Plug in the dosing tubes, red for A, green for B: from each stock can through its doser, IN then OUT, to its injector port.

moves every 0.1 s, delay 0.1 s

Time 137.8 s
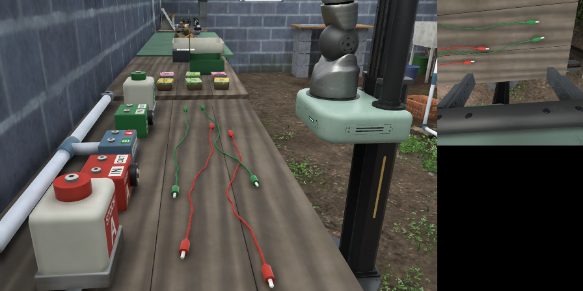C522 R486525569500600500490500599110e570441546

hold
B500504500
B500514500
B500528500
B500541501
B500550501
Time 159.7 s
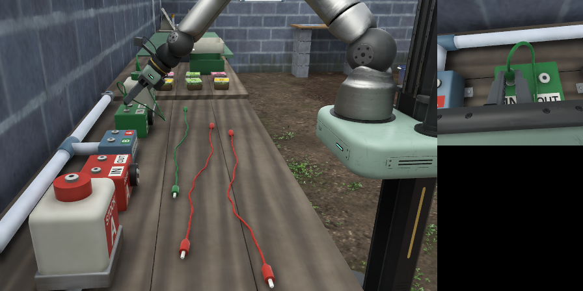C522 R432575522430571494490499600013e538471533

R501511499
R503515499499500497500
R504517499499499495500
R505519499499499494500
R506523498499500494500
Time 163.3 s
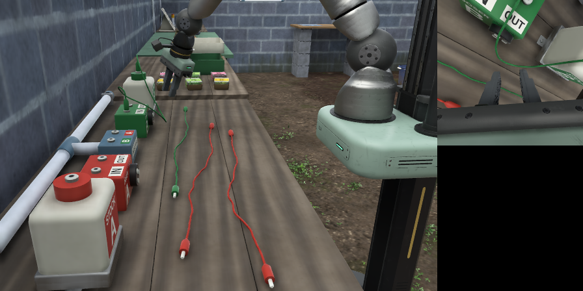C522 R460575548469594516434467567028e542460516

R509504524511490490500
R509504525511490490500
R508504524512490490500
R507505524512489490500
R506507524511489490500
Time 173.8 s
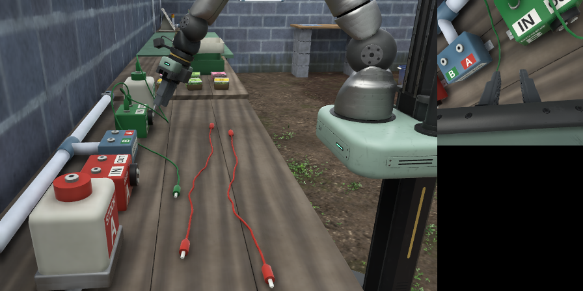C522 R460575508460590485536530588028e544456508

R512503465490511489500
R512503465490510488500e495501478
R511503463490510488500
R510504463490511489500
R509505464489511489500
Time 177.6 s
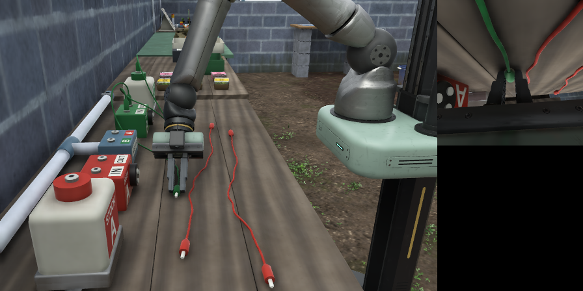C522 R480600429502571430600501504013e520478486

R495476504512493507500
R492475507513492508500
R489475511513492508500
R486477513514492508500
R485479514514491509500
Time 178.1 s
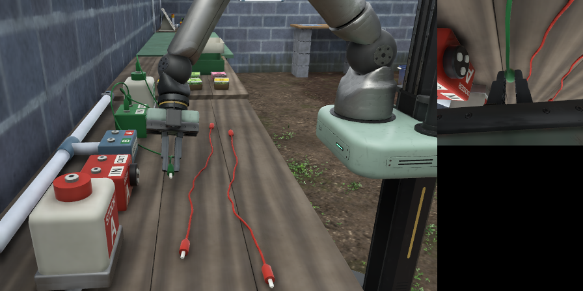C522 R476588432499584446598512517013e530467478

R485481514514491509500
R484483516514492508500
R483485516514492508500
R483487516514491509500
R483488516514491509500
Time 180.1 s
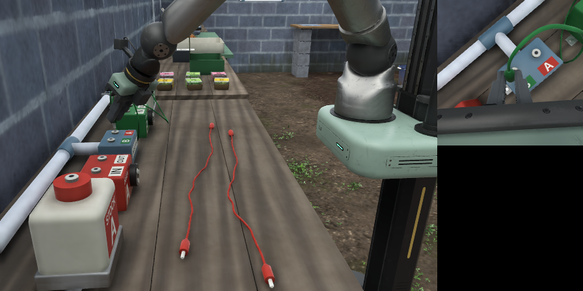C522 R436574468442577525546506588013e542475442

R495511503508496505500
R498506501
R499502501501499501500
hold
hold
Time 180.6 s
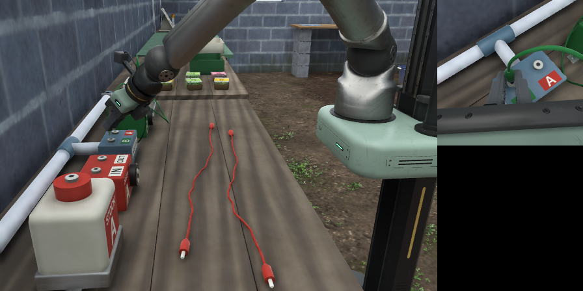C522 R434577469435570529541500591013e542480436

hold
hold
hold
R501504499
R502507499
R501509499500500499500
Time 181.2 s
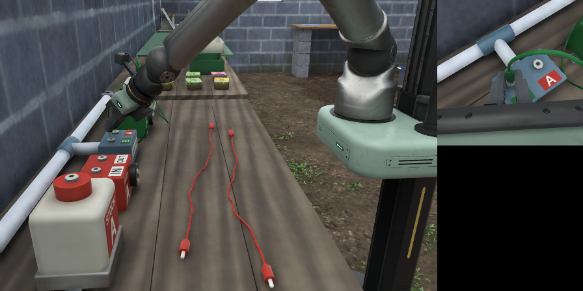C522 R434579469435570529541500591013e541481436

R501509500
R501510501500500499500
R503513500500500498500
R504517500499500496500
R505518500499500494500
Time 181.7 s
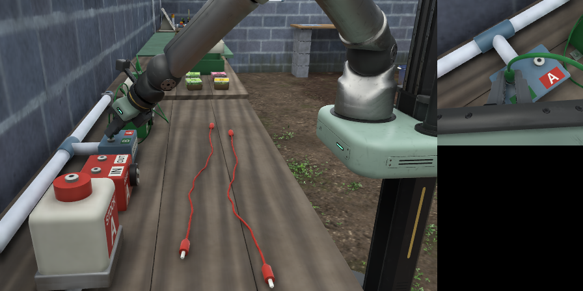C522 R434582469435570529541500591013e540484434

R505521500
R506524501500501493500
hold
R506518501
R504512500499500497500
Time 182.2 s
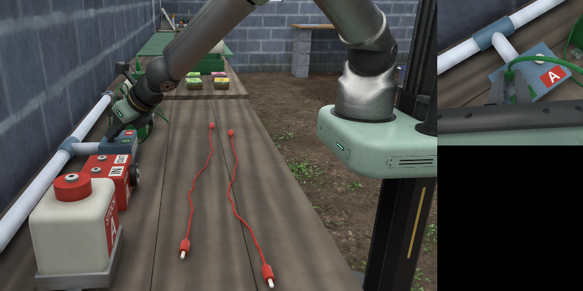C522 R434583469436571529541499591013e539484435

R502505500499500499500
R501500499499500500500
R500497499
hold
R500496499500500501500
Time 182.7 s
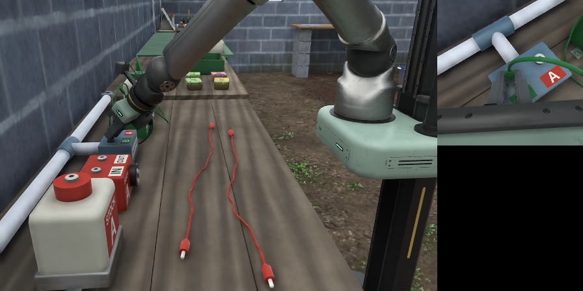C522 R434583469436571529541500591013e540484435

hold
hold
R500496499500500501515
hold
hold
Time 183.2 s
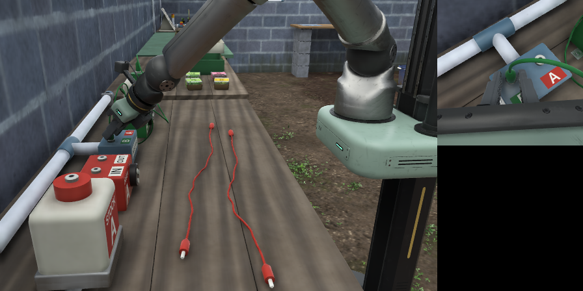C522 R434582469435571529541500591028e540483435

R501502501
R502501500
R508499496499501499500
R515496491497502498500
R522494485493505496500
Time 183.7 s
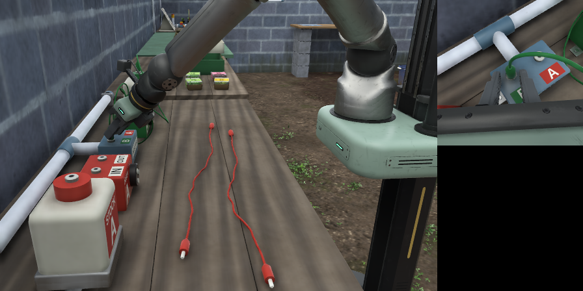C522 R437582468437572529542501591028e541483434

R525494480490507494500
R525495477488507493500
R524495475487508493500
R523496475487509492500
R522497473486509491500
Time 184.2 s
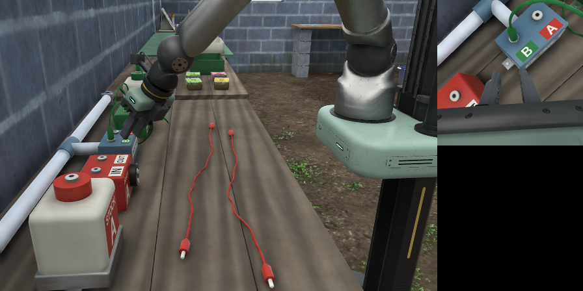C522 R452578455451585519556514581028e549469442

R520498472486509492500
R519499471486509492500
R518499470486508492500
R517500471486508492500
R517500469486509492500
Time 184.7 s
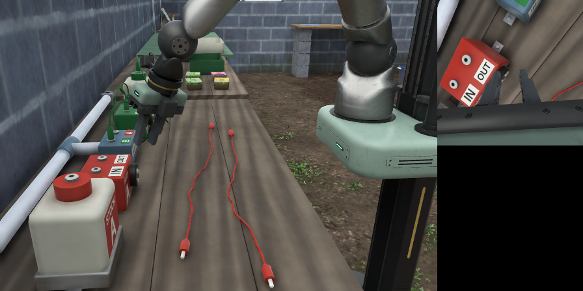C522 R463578439468595502572523565028e550463450

R516501469487509492500
R516501469487508492500
R515502468486508492500
R514503469486509492500
R514503469486509492500
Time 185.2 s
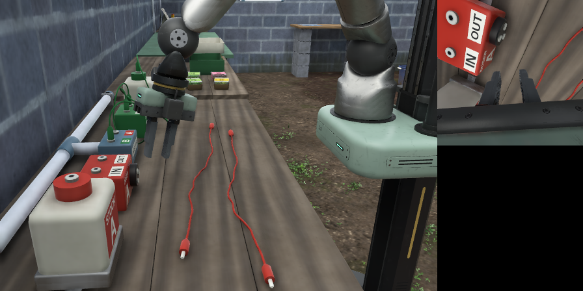C522 R471578423481597484584525548028e548462453

R514504468486508492500
R513504468486508492500
R512505468486509492500
R512505468486509492500
R512506468486508493500
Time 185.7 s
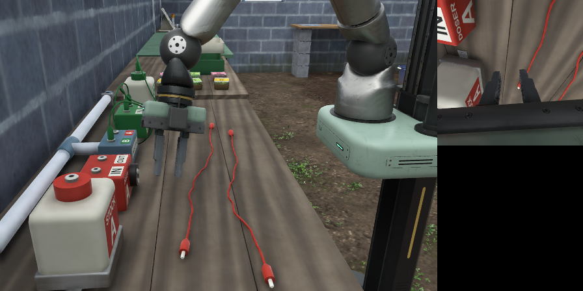C522 R479581405491592462594520526028e544463456

R511507468486508493500
R511508468486509492500
R510510468486509492500
R510513469487508492500
R509515472487508492500e477520508
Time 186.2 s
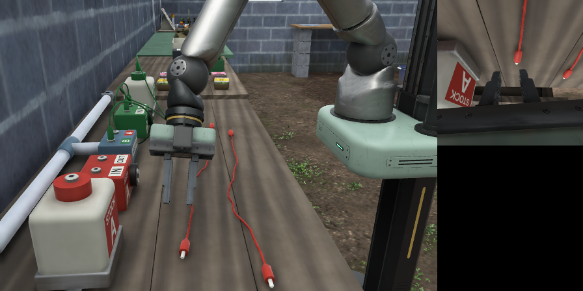C522 R486585388497580440599509506028e535469460

R506515480489507494500
R503514489492505496500
R501508496
hold
R501500500499500500500
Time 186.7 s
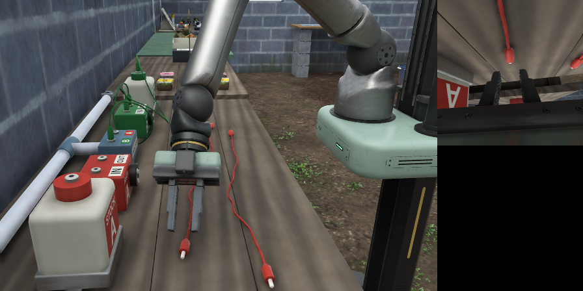C522 R489592380497571430600500496028e525478464

R500500500
hold
R500501500
R500512500
R500521500
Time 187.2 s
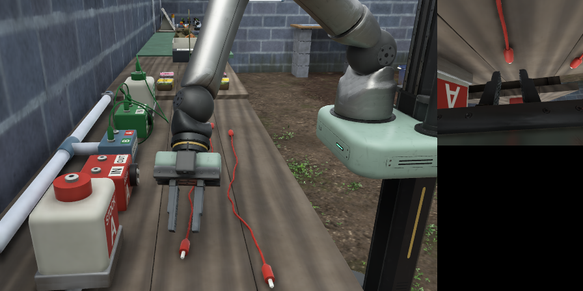C522 R489592380497571429600500496028e524478464

R500520500
R500514500
R500507500
R500502500
hold
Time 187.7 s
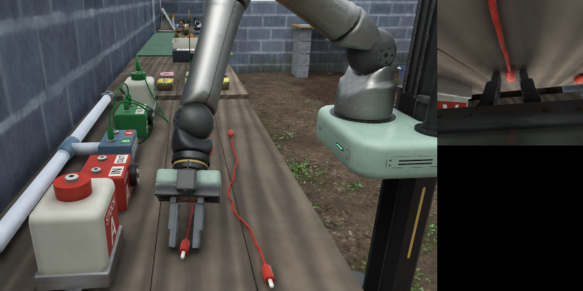C522 R489600380497571429600500496028e520485464

R500501500500500500472
hold
hold
hold
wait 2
R499494499503496503500
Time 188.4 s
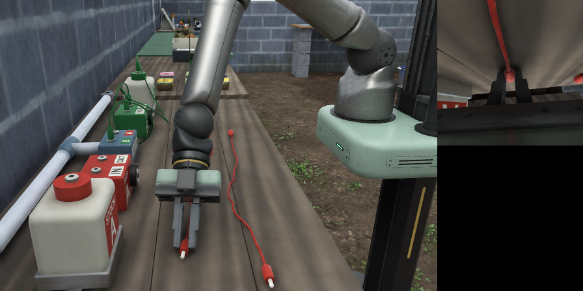C522 R489600380497570429600500496013e520485464

R498486499507493507500
R497480500509491509500
R496477500510489510500
R495476499510488511500
R495477499510488511500
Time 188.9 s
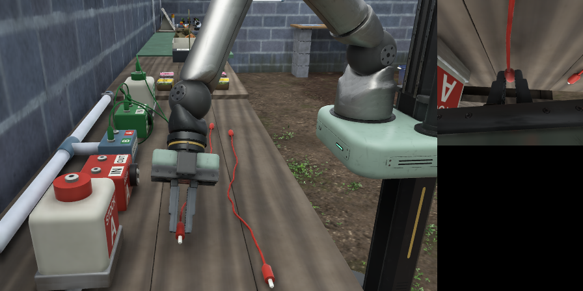C522 R487590380496580440597517516013e532474455

R494478500510488511500
R493477499510489511500
R493477499510489511500
R492478498510488511500
R491478499511488511500
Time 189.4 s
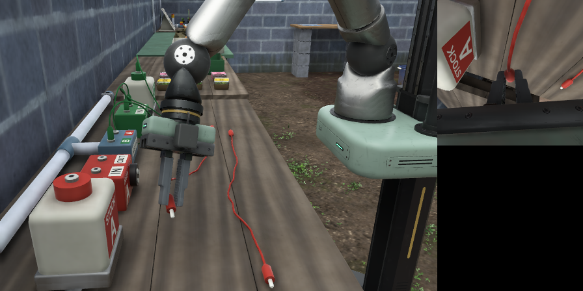C522 R483577379490588454585532542013e546468447

R490478498511489511500
R490479498510489511500
R489480498510489511500
R489480498510488511500
R488481498510488511500
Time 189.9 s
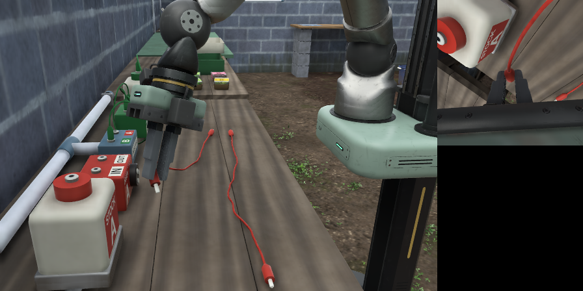C522 R478566378479592467568538563013e553466442

R487482498510489511500
R486482498510489511500
R485483498510488511500
R484484498510488511500
R484486497510489511500
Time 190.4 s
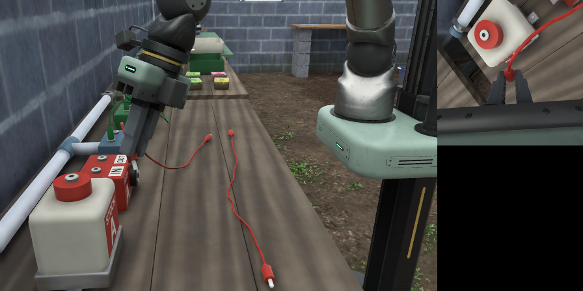C522 R470556377466591478543536583013e558466438

R484487497510489511500
R483489497510488511500
R482490498510488512500
R481493498510489512500
R481496497509489511500
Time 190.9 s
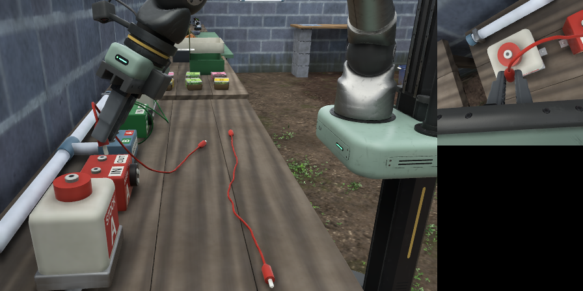C522 R459549375448584486513524596013e560470432

R481501497510489511500
R482504498510488511500
R485509497510488511500
R488513497509489511500
R493513497507491508500
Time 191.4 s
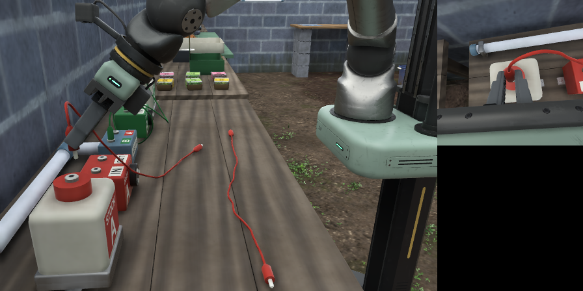C522 R451552373435575487490508599013e559475428

R496509499505494506500
R498505500503497503500
R500502499
hold
hold
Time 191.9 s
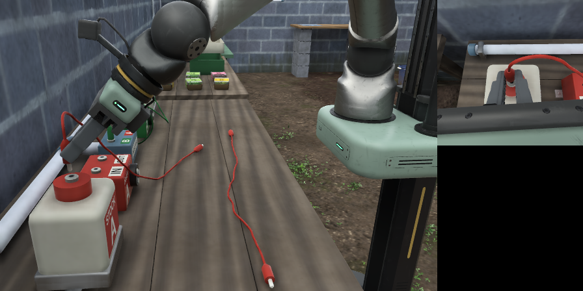C522 R449555373431571487481500598013e560478425

hold
R501503501
R501507501
R500509500
R500510500
R501511501501500499500
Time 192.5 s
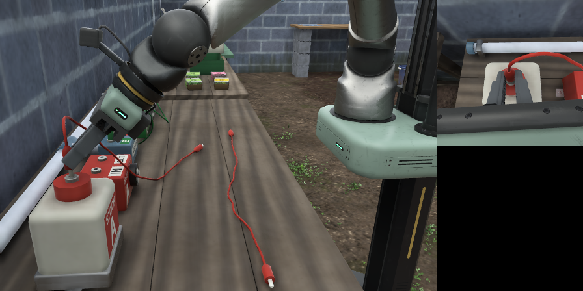C522 R449558373431571487481500598013e560479424

R501515501501500498500
R502520502502501496500
R503522503503501495500
R503526503503500494500
R504526504503500494500
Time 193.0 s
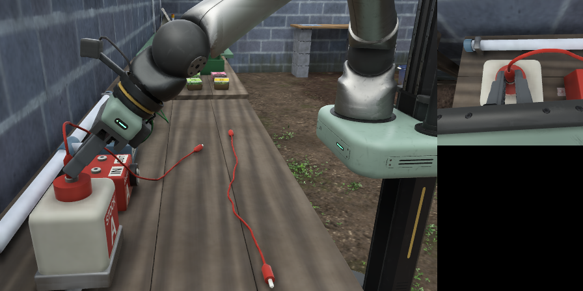C522 R449561373431571487481500598013e559481423

R504527504
R503525504
R502516503502501496500
R501507501500501498500
R500501501500501499500
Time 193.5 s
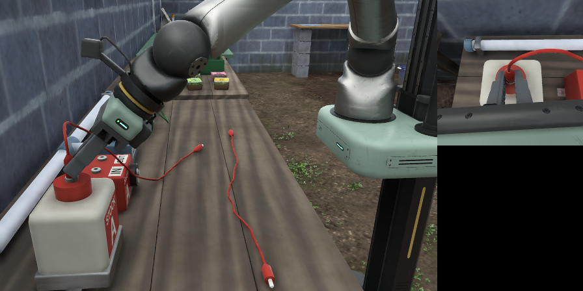C522 R450561373431571487481500598013e560481423

R500497500500501500500
R500496500
hold
hold
R500496500500500501515
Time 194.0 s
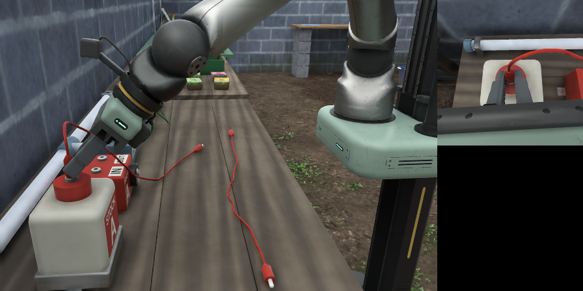C522 R449561373431571488482500598013e560481423

hold
hold
hold
R507500502500499499500
R517497506501498498500
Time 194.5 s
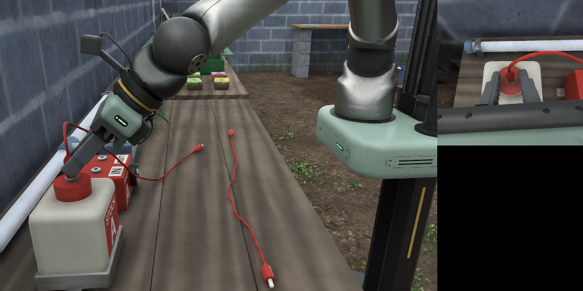C522 R450560373431571487481500598028e561479423

R527495513503497495500
R532496523506496492500
R531498532508495489500
R529502537509493487500
R525504540510493486500
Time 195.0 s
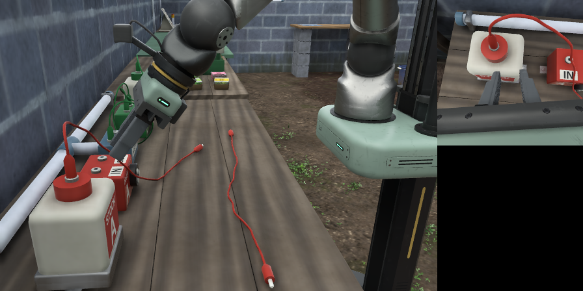C522 R466559387444582490472492596028e564465436

R522505542510493485500
R520507543510493485500
R517508545510493486500
R515509544510493486500
R514509544510493485500
